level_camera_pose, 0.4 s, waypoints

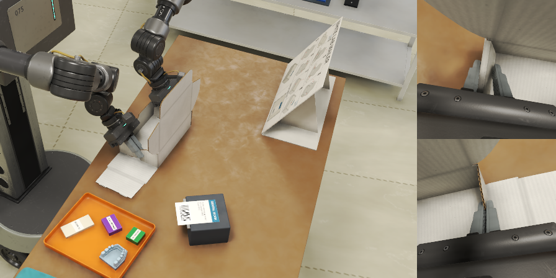R -123 1209 1106, 61 74 -29, -44 0 -90, 3. L -11 1202 1288, 50 85 -18, -48 9 -87, 23. Base. Camera 2067, 5 71 70, 100 -7 0
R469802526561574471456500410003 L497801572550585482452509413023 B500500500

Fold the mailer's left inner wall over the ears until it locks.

R469803526561574471457500410000 L498801573546585475452501412009
